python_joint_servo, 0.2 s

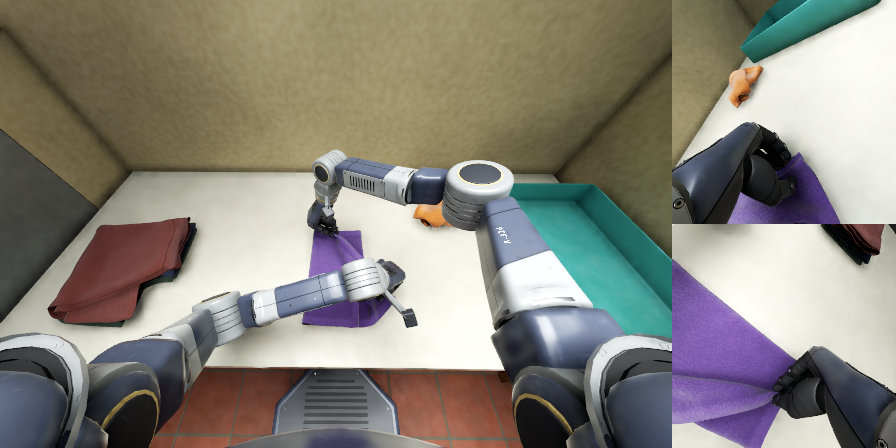R joints 0 83 -101 51 97 -70 -40, 529 14 44, 0 -48 -88, 0 88 -48, 1, tips 15 36 126, 22 51 126, 3 51 125, -13 47 122, -28 49 109. L joints 2 34 -75 98 16 -75 32, 347 -136 15, -3 3 -100, -67 74 4, 22, tips 15 -27 124, 21 -66 125, 4 -62 125, -13 -62 122, -28 -64 109. Torso joints 565. Base. Head 0 52. Camera 109 0 620, 62 0 -79, 0 -100 0
right.servo_j([-0.001, 1.445, -1.769, 0.895, 1.693, -1.224, -0.691])
right.gripper.move(0.001)
right.move_thumb(0.015, 0.036, 0.126)
right.move_index(0.022, 0.051, 0.126)
right.move_middle(0.003, 0.051, 0.125)
right.move_ring(-0.013, 0.047, 0.122)
right.move_little(-0.028, 0.049, 0.109)
left.servo_j([0.038, 0.597, -1.305, 1.703, 0.279, -1.306, 0.551])
left.gripper.move(0.022)
left.move_thumb(0.015, -0.027, 0.124)
left.move_index(0.021, -0.066, 0.125)
left.move_middle(0.004, -0.062, 0.125)
left.move_ring(-0.013, -0.062, 0.122)
left.move_little(-0.028, -0.064, 0.109)
torso.move(0.565)
base.move(0.000, 0.000, 0.000)
head.move(0.001, 0.902)

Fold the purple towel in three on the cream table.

right.servo_j([-0.002, 1.445, -1.770, 0.894, 1.693, -1.224, -0.691])
right.gripper.move(0.000)
right.move_thumb(0.021, 0.079, 0.102)
right.move_index(0.018, 0.027, 0.114)
right.move_middle(0.005, 0.040, 0.119)
left.servo_j([0.047, 0.588, -1.312, 1.710, 0.274, -1.308, 0.548])
left.gripper.move(0.016)
left.move_thumb(0.015, -0.030, 0.124)
left.move_index(0.021, -0.062, 0.125)
left.move_middle(0.004, -0.057, 0.125)
left.move_ring(-0.013, -0.057, 0.122)
left.move_little(-0.028, -0.059, 0.109)
